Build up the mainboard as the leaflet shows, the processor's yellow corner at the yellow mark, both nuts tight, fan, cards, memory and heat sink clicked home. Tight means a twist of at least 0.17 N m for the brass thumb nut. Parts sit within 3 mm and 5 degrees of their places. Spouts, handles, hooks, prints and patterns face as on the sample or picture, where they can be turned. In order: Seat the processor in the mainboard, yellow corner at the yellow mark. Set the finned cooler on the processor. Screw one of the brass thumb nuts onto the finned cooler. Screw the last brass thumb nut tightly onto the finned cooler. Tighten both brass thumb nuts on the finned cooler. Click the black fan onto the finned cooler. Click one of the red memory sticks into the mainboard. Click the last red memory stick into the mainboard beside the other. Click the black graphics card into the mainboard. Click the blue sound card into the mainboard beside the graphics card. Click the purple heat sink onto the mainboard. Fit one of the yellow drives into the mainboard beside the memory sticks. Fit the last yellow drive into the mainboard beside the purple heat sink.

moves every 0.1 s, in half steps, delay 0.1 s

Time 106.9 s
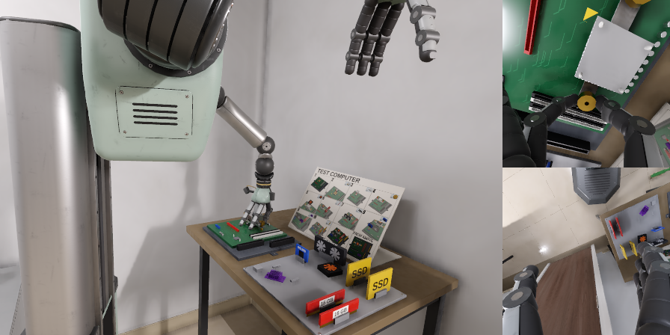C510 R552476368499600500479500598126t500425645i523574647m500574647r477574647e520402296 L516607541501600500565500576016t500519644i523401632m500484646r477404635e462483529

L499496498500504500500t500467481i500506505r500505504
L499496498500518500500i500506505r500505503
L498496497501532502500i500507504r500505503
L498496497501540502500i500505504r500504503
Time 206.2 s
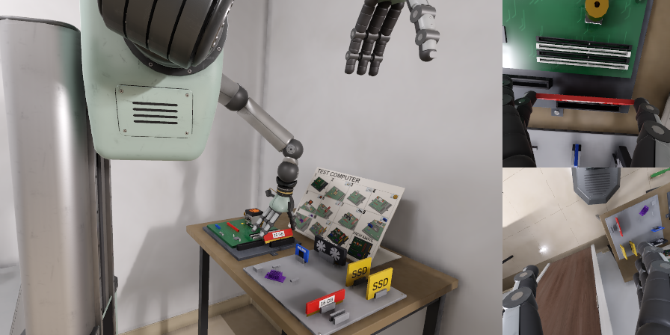C510 R552476368499600500479500598126t500425645i523574647m500574647r477574647e520402296 L531605517494599511584499554126t500574645i523405636m500427646r477405636e482485525

L502496493491500495500
L502496493494500495500
L502496493494500495500
L502498493491500495500
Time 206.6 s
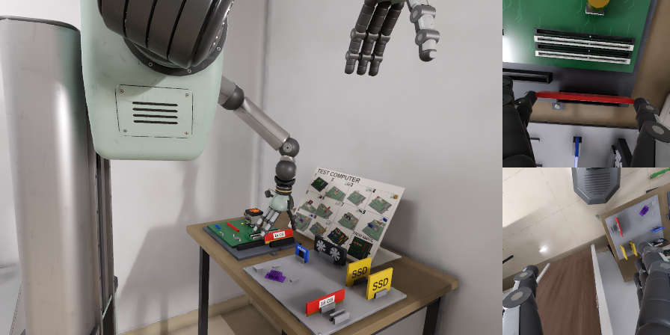C510 R552476368499600500479500598126t500425645i523574647m500574647r477574647e520402296 L532605516497600505584499554126t500574645i523405636m500427646r477405636e479484526

L501498492491500495500
hold
hold
hold
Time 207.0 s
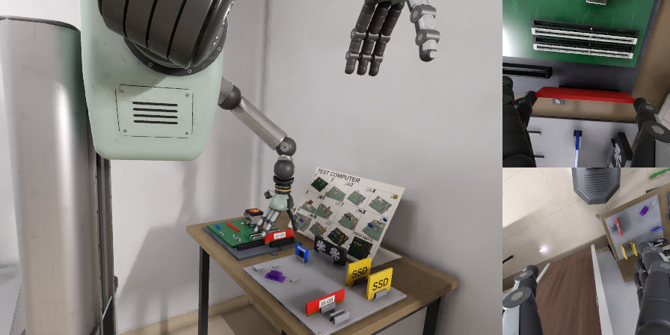C510 R552476368499600500479500598126t500425645i523574647m500574647r477574647e520402296 L532605515500600501584500554126t500574645i523405636m500427646r477405636e477484527

L497498500499502498500
L497498502496502498500
L495498504496500498500
L495500504498500497500
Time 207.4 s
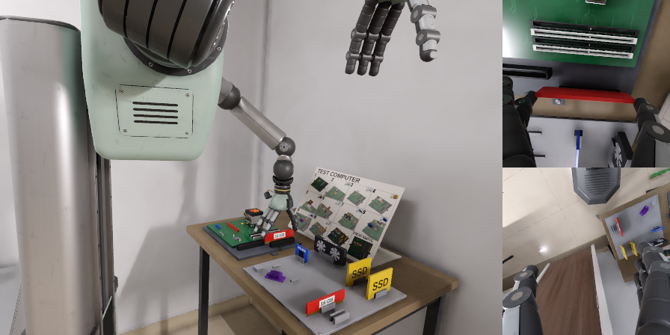C510 R552476368499600500479500598126t500425645i523574647m500574647r477574647e520402296 L532605515501600499585500553126t500574645i523405636m500427646r477405636e476484527

L496502501495500496500
L497504500491500495500
L499506498487500493500
L498506497484500489500
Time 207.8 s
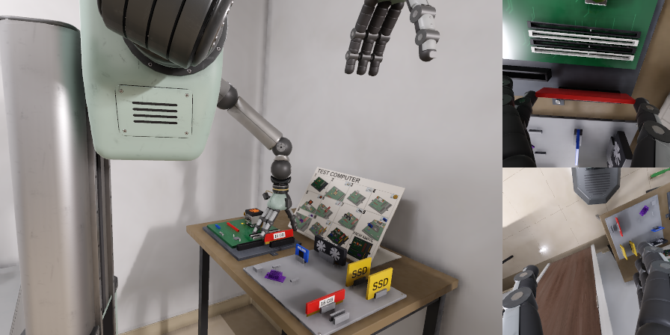C510 R552476368499600500479500598126t500425645i523574647m500574647r477574647e520402296 L532606516505600494584500554126t500575645i523405636m500427646r477405636e473484528

L498504497479500486500
L499502498476500486500
L499502498479500486500
L500502497482500486500t500498500
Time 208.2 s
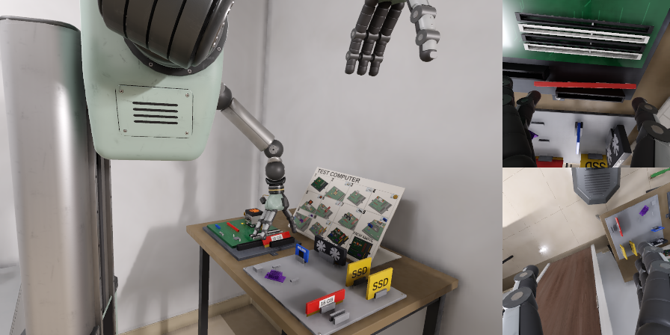C510 R552476368499600500479500598126t500425645i523574647m500574647r477574647e520402296 L532607515514597478584500554122t500572646i523405636m500432648r477405636e467485529

L499502498489500493500t500499499i500492493m500500499r500492493
Lt500500499m500499499
Lt500499500i500496497m500501500r500495495
Lt500499499i500497497m500499499r500495496
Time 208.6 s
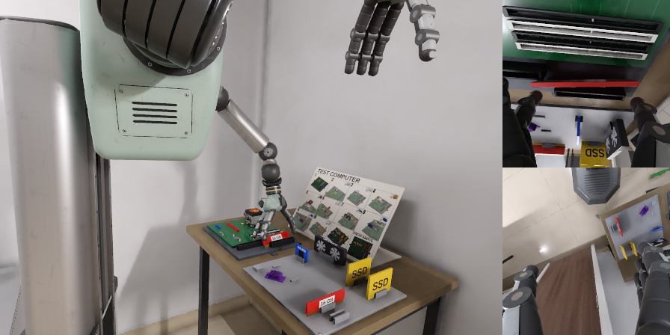C510 R552476368499600500479500598126t500425645i523574647m500574647r477574647e520402296 L532608515518594472584500554120t500570645i523399631m500432647r477402633e466485529

L499492498t500498500i500499499m500502500
L499486498t500500499m500498499
L499474498t500499500m500501500
L498464497t500498501i500498498m500503501r500500499
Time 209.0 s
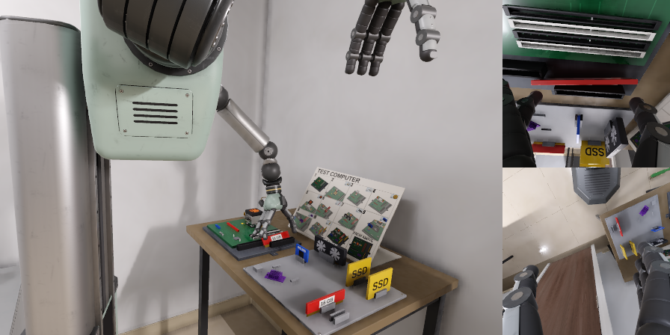C510 R552476368499600500479500598126t500425645i523574647m500574647r477574647e520402296 L532606515518594472584500554119t500569645i523401632m500433647r477399631e465484529

L498466497t500501500i500496496m500500499r500498498
L499474498t500500499i500496496
L499486498t500500499i500496496m500499499r500497498
Lr500496496
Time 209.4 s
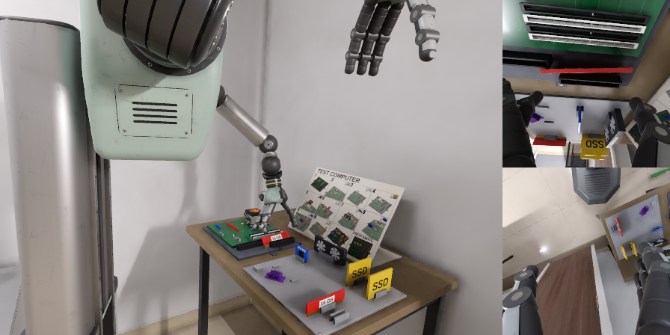C510 R552476368499600500479500598126t500425645i523574647m500574647r477574647e520402296 L532600515518594472584500554118t500569645i523402633m500433646r477400632e462482530

L499498498r500498498
hold
Li500496496
Lt500501501i500497498m500499501r500502502
Lt500502501i500504503m500497501r500510508
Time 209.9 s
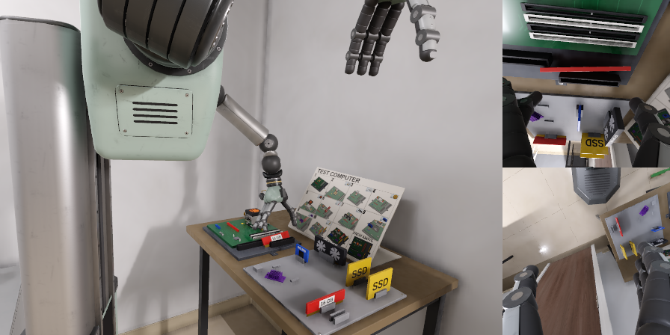C510 R552476368499600500479500598126t500425645i523574647m500574647r477574647e520402296 L532600515518594472584500554117t500568644i523402633m500433646r477398629e462482529

Lt500503501i500511507m500495500r500517512
Lt500504501i500519512m500495500r500525515
Lr500518510
Li500513507m500498500r500513506
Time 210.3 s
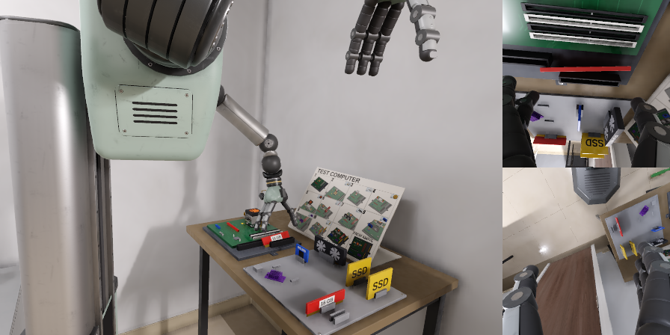C510 R552476368499600500479500598126t500425645i523574647m500574647r477574647e520402296 L532600515518594472584500554126t500573645i523414641m500427647r477417643e462482529

Lt500503500i500509504
Lt500502499i500506502
Lt500501499i500504501m500501500r500502501
L499496498500498500500t500496499i500505500m500504500r500505500
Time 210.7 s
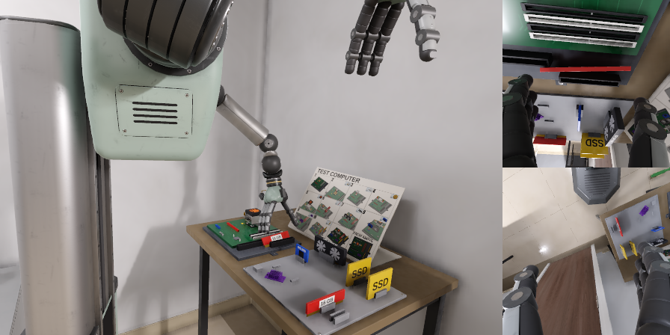C510 R552476368499600500479500598126t500425645i523574647m500574647r477574647e520402296 L532600515518594472584500554126t500575645i523425647m500426647r477426646e462482529

L499496498500494503500t500493499i500508500m500507500r500508500
L497496500499488506500t500490500i500510500m500510500r500510500
L497496500499482508500t500490500i500510500m500510500r500510500
L496496498496478511500t500491500i500510500m500511500r500510500
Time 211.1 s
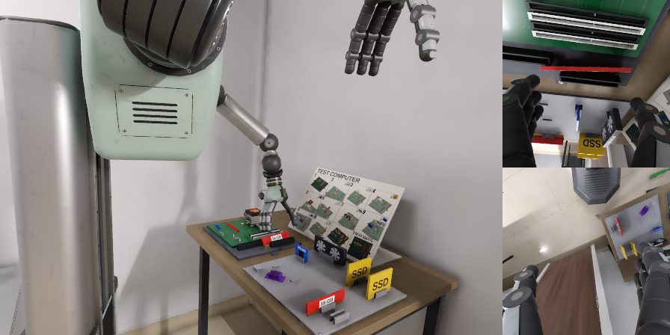C510 R552476368499600500479500598126t500425645i523574647m500574647r477574647e520402296 L532600515517595472581502559114t500567645i523436647m500435647r477435647e462482529

L496494498494476512500t500492500i500511500m500511500r500511500
L497494500496474511500t500494500i500511500m500511500r500511500
L497494500496474511500t500494500i500511500m500511500r500511500
L496494501494474512500t500493500i500511500m500511500r500511500
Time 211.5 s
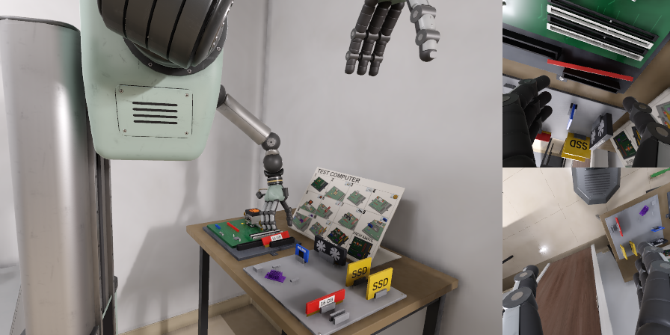C510 R552476368499600500479500598126t500425645i523574647m500574647r477574647e520402296 L531599516514595472568511573092t500558646i523448647m500448647r477448647e463482529

L496494501494472512500t500492500i500511500m500511500r500512500
L496494501493474511500t500491500i500511500m500511500r500512500
L497494500493474511500t500491500i500511500m500511500r500512500
L496496498491474512500t500490500i500512500m500512500r500512500
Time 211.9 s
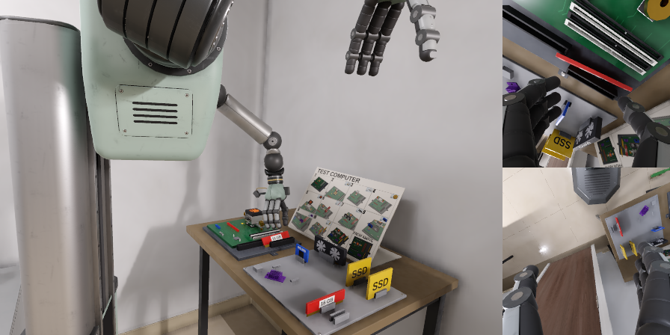C510 R552476368499600500479500598126t500425645i523574647m500574647r477574647e520402296 L531598517512595470550520584071t500550646i523461647m500461647r477462647e464483529

L494496499490472510500t500490500i500512500m500512500r500512500
L496494501492472509500t500490500i500512500m500512500r500512500
L496494501492472509500t500490499i500512499m500512499r500512499
L496496501491474507500t500490499i500512499m500512499r500512499
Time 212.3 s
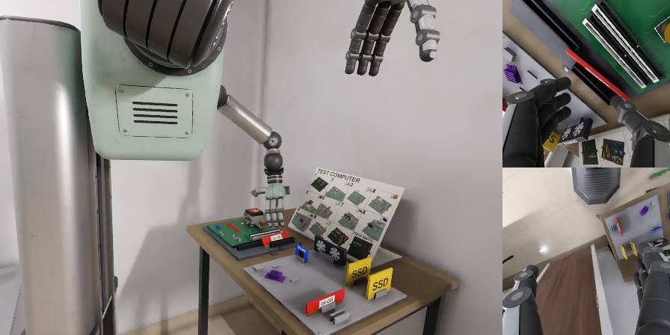C510 R552476368499600500479500598126t500425645i523574647m500574647r477574647e520402296 L530598517512593466529530591047t500540646i523475647m500475647r477476647e464483529

L496496501489474509500t500489500i500506500m500506500r500505500
L497496502488472507500t500488500i500505500m500505500r500504500
L496496501489472506500t500488500i500503500m500503500r500502500
L493496501489472506500t500488500
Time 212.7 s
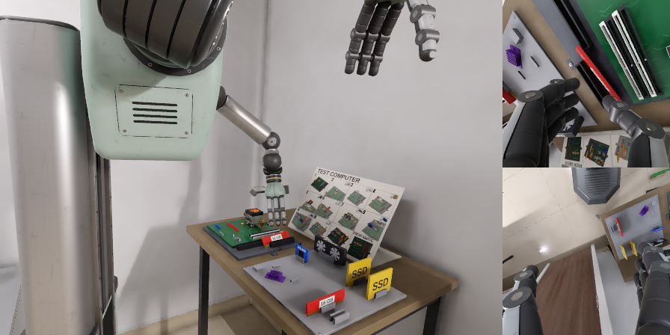C510 R552476368499600500479500598126t500425645i523574647m500574647r477574647e520402296 L530597517514591461508539592026t500528645i523483647m500484647r477484646e462484529

L494494502489472506500t500493498i500504499m500504499r500504499
L496496501488472504500t500499500i500500501m500500501r500499500
L494498499488472504500t500498500i500500501m500500501r500500501
L494498502488474504500t500498500i500501500m500501500r500501500
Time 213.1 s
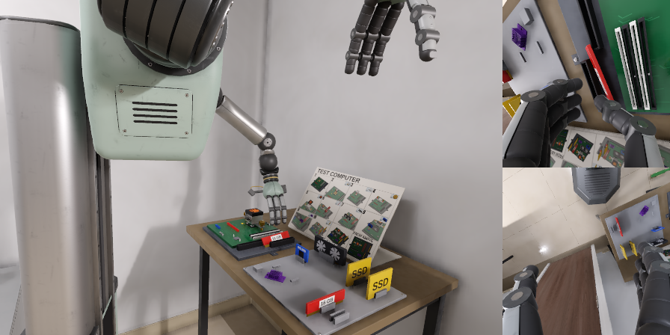C510 R552476368499600500479500598126t500425645i523574647m500574647r477574647e520402296 L529597518519588456487546588016t500520645i523486647m500486647r477486646e459484529

L494498502490474503500t500481493i500510496m500510496r500510497
L496498501491478502500t500499500i500500499m500500499r500501500
L494498499493484501500t500500501r500498501
L496498498494490499500i500495502m500495502
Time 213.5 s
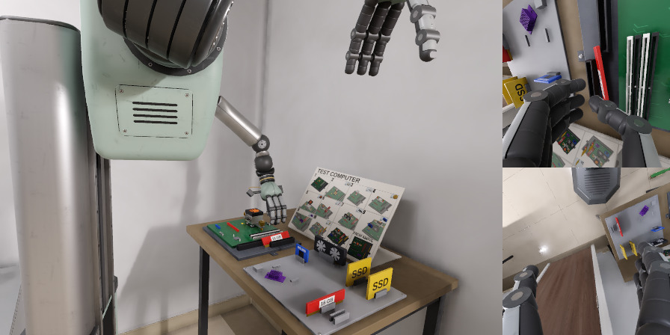C510 R552476368499600500479500598126t500425645i523574647m500574647r477574647e520402296 L528597519525585454471552580005t500512643i523490645m500490645r477489645e456484530

L496498498497492500500m500497501
L499498498497492500500
L499498498497492500500
L497498500497492500500
